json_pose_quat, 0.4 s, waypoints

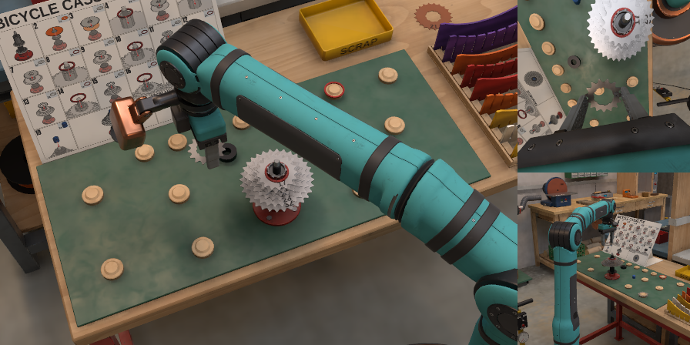R 528 356 177, 0 1 -100, -99 -14 0, 59. Camera -157 408 1143, 53 -11 -84, -24 -97 -2
{"arm": {"position": [0.528, 0.356, 0.177], "rotation": [0.002, -0.755, 0.656, 0.001], "gripper": 0.059}}

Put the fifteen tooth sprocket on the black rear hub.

{"arm": {"position": [0.489, 0.257, 0.184], "rotation": [0.000, -0.755, 0.656, 0.000], "gripper": 0.049}}
